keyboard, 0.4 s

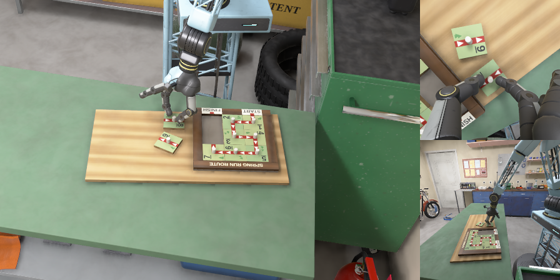R -25 1266 1296, -19 96 -19, -78 -3 63, 22, tips 0 -23 176, 30 125 157, 0 22 178, -30 122 159. Base. Camera 1320, 5 73 68, 100 -7 0

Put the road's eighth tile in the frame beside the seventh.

> f5 x12 thumb 0 7 0 middle 0 -5 0
